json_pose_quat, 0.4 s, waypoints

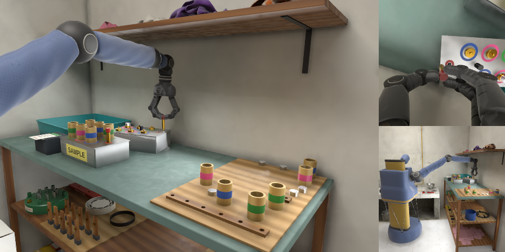R 656 -1060 155, 5 2 -100, 76 65 5, 6, tips 0 -16 158, 15 12 160, -15 13 160. Base. Camera -522 -525 372, 85 -49 -19, -50 -87 2
{"arm": {"position": [0.656, -1.060, 0.155], "rotation": [0.016, 0.418, 0.908, 0.019], "gripper": 0.006, "thumb": [0.000, -0.016, 0.158], "index": [0.015, 0.012, 0.160], "middle": [-0.015, 0.013, 0.160]}, "base": [0.000, 0.000, 0.000]}

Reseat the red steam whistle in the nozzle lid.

{"arm": {"position": [0.678, -1.041, 0.154], "rotation": [0.026, 0.418, 0.908, 0.034], "gripper": 0.000, "thumb": [0.000, -0.009, 0.156], "index": [0.015, 0.004, 0.155], "middle": [-0.015, 0.003, 0.154]}}
